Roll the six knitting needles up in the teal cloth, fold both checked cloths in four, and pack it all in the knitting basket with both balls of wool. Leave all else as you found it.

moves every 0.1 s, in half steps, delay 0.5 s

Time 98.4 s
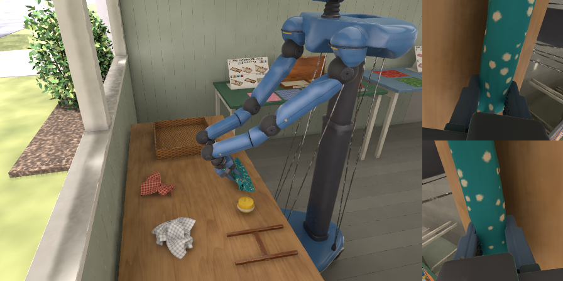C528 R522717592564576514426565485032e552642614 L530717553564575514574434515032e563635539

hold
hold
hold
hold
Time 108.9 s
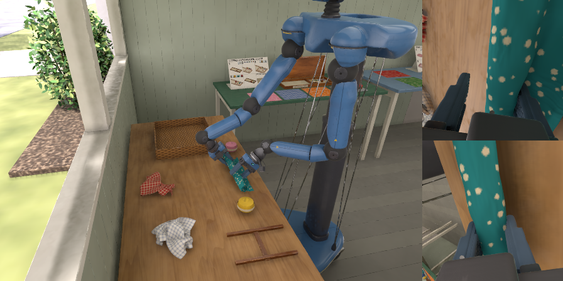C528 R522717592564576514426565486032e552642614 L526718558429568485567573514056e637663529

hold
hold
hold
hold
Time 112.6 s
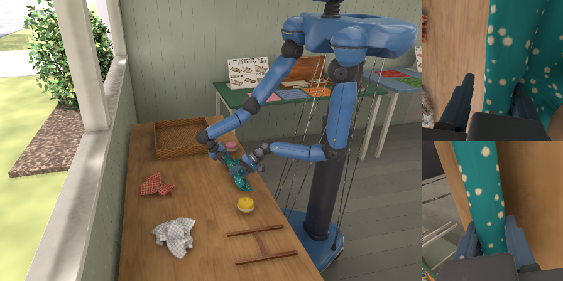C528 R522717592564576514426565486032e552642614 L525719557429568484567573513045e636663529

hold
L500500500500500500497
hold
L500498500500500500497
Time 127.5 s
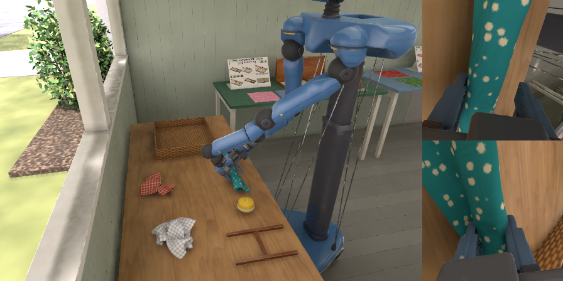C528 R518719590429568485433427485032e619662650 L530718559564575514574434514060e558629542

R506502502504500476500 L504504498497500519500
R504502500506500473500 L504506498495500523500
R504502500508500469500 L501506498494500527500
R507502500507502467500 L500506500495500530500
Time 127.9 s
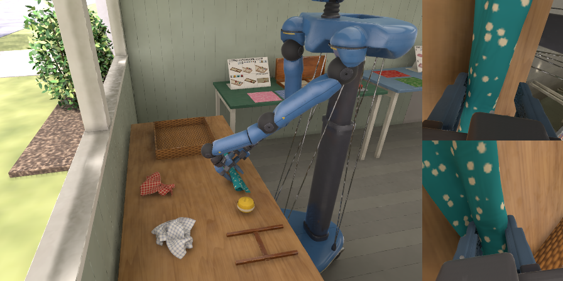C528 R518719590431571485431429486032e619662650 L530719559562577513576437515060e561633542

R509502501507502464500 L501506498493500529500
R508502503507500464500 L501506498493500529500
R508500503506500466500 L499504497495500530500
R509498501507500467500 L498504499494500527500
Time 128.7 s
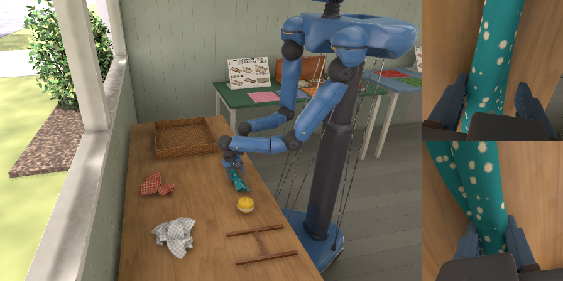C528 R521721591469595493407468481032e607664639 L530721558527596506594473519060e591655540

R502498501501500487500 L500502500498500511500
hold
hold
hold
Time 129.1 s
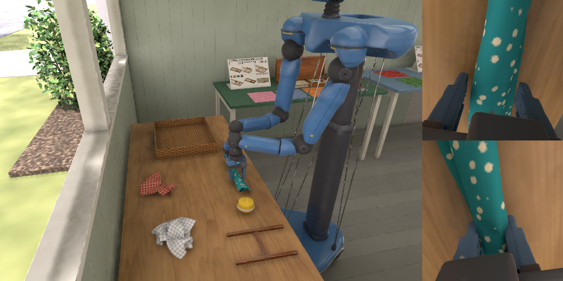C528 R522720591491600498403491480032e597663633 L530721557507600502598493520060e603660539

R501498498500500500500 L500498500
hold
hold
R500500500
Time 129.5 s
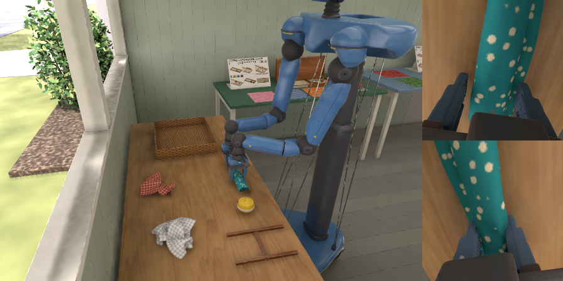C528 R523720591500600500402500480032e592662631 L530722557500600500598500520060e607661538

hold
hold
hold
L500500500
hold
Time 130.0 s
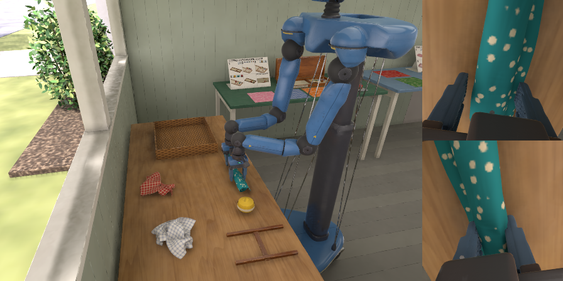C528 R523720591500600500402500480032e592662631 L530722557500600500598499520060e607661538

hold
hold
hold
hold
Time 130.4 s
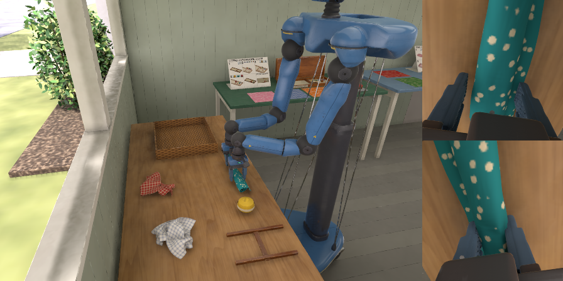C528 R523720591500600500402500480032e592662631 L530722557500600500598499520060e607661538

hold
hold
hold
hold
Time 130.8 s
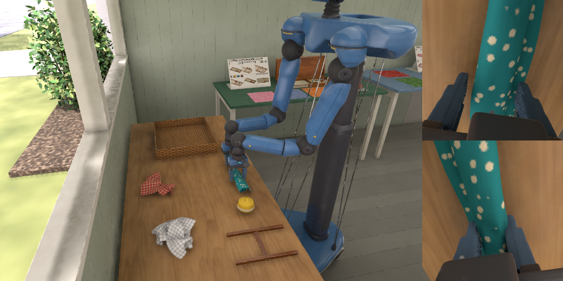C528 R523720591500600500402500480032e592662631 L530722557500600501598499520060e607661538

hold
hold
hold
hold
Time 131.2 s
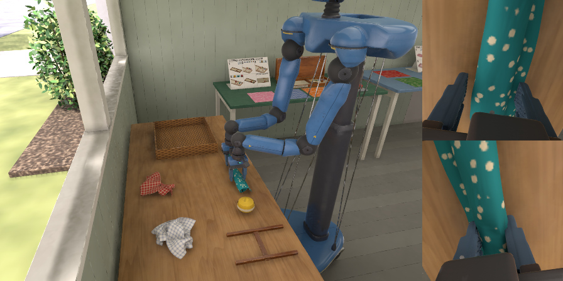C528 R523720591500600500402500480032e592662631 L530722557500600501598499520060e607661538

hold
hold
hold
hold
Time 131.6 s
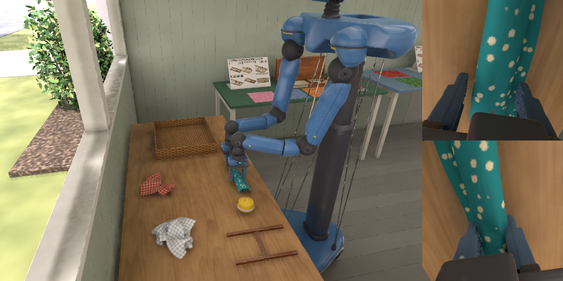C528 R523720591500600500402500480032e592662631 L530722557500600501598499520060e607661538

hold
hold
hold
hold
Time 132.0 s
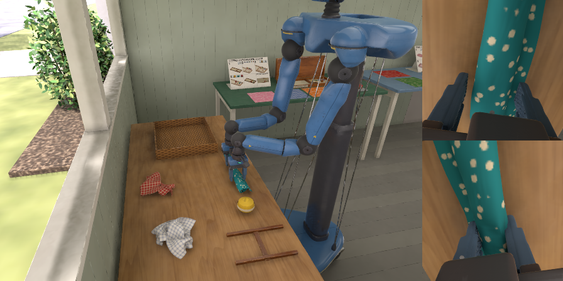C528 R523720591500600500402500480032e592662631 L530722557500600501598499520060e607661538

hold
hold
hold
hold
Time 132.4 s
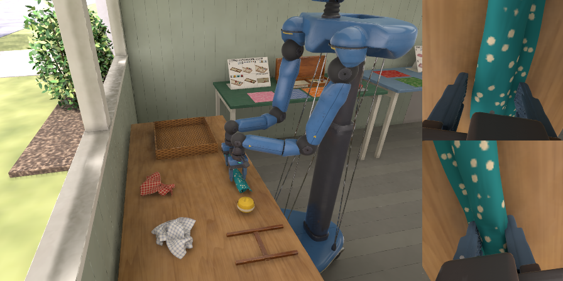C528 R523720591500600500402500480031e592662631 L530722557500600501598499520060e607661538

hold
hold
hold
L500502500
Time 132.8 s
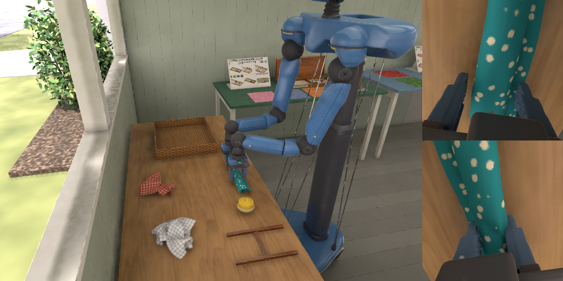C528 R523720591500600500402500480031e592662631 L530722557500600501598499520060e607661538

L500506500499500502497
hold
hold
hold
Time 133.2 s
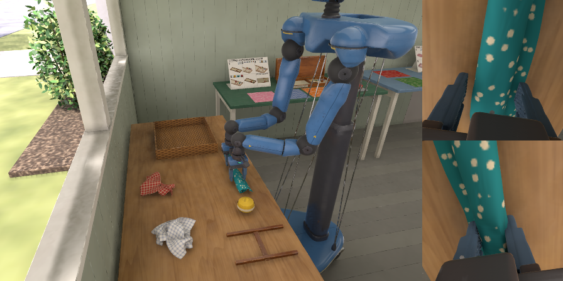C528 R523720591500600500402500480031e592662631 L530722557500600501598499520060e607661538

L502500501500500500497
hold
L500498500500500500497
hold
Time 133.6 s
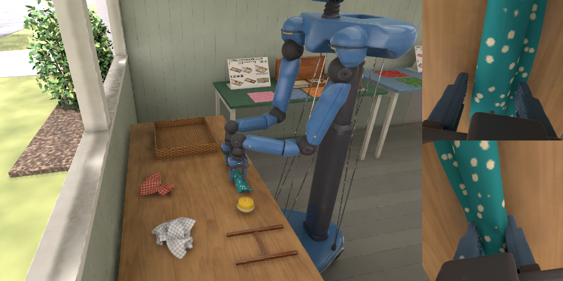C528 R523720591500600500402500480031e592662631 L530722557500600500598500520060e607661538

L500498500500500500497
hold
L500500500500500500497
hold
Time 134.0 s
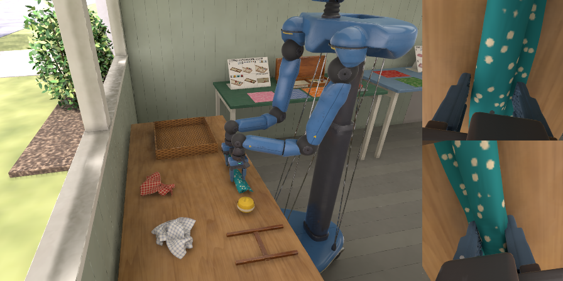C528 R523720591500600500402500480031e592662631 L530723557500600500598500520054e608661538

L500500500500500500497
hold
L500500500500500500497
hold
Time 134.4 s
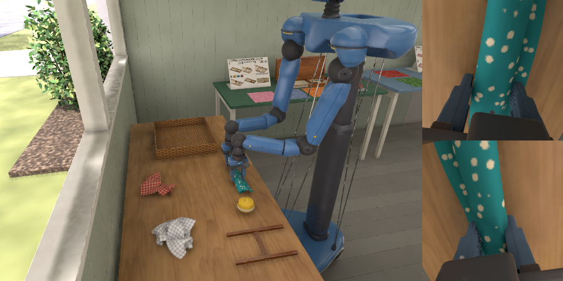C528 R523720591500600500402500480031e592662631 L530722557500600500598500520048e608661538

L503498499500500500497
hold
L500500500500500500497
L500500500
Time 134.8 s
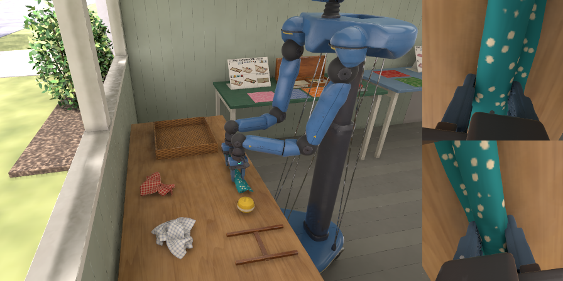C528 R523720591500600500402500480031e592662631 L530722557500600500598500520042e607661538

L500500500500500500497
hold
hold
hold
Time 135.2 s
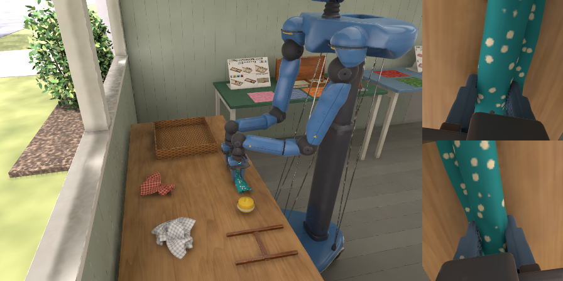C528 R523720591500600500402500479031e592662631 L530722557500600500598500520037e608661538

hold
R506492502502500494500 L506488502502500494500
R511486502502500489500 L511476502503500488500
R512484503503502488500 L511472502504500486500
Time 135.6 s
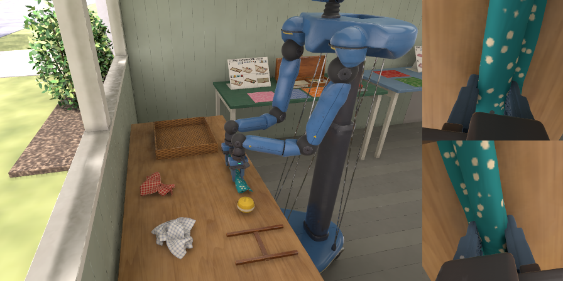C528 R523720591500600500402500480031e592662631 L530722557499600500598501520035e608661538

R512486503503500488500 L512476503501500487500
R515496503502500489500 L517488504502500489500
R517506504 L518502505502500494500
R518510505501500498500 L518510505500500496500
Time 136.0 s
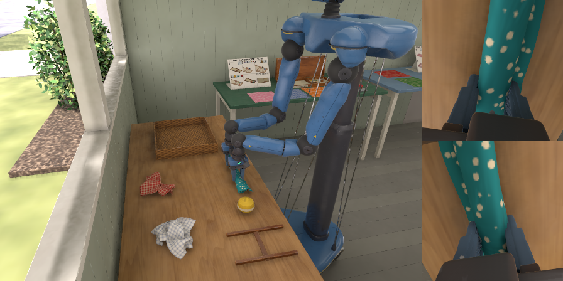C528 R523720591502600500402502479031e591662630 L530722557501600500598499520034e607661538

R521514504501500498500 L521514504
R521514504502500497500 L521514504502500497497
R521514504 L521514504
R521512504500500500500 L519512503500500500500
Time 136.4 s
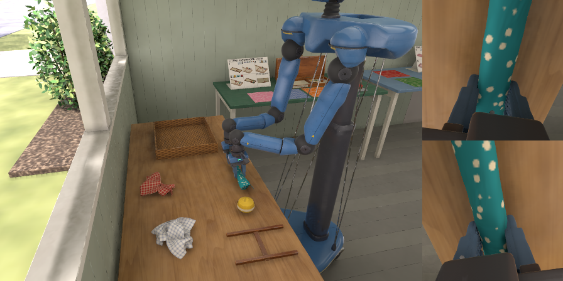C528 R526717592511599502403511480031e589662629 L533717558510599502597490520034e605660539

R520512506498500503500 L518510505498500503500
R520510506498500506500 L520508506500500504500
R521508504500500507500 L521508504498500506500
R519508503500500507500 L521508504498500506500
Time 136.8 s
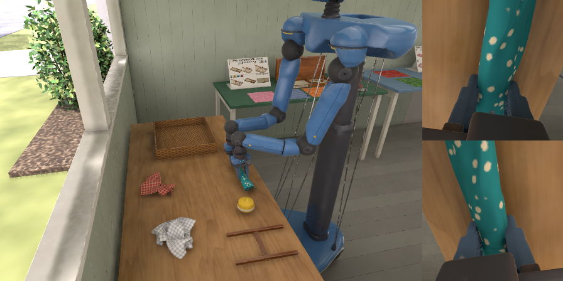C528 R530720593513599503403513480031e592662631 L537720559513599503597487520034e608661538

R519508503497500508500 L521508504500500507500
R521508504497500508500 L523508505500500507500
R526510505499500509500 L526508505497500508500
R525510506499500509500 L523508505497500508500
